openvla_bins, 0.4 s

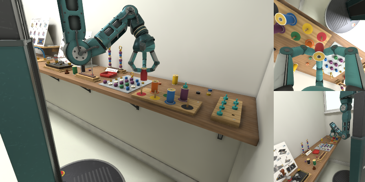R 32 -86 676, 2 93 38, -82 -21 54, 26, tips 0 -22 135, 18 11 136, -18 10 136. Base. Camera 278, 3 -93 -36

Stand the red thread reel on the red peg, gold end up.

123 141 126 127 132 130 20 128 128 128 129 128 128 128 128 128 128 128 128
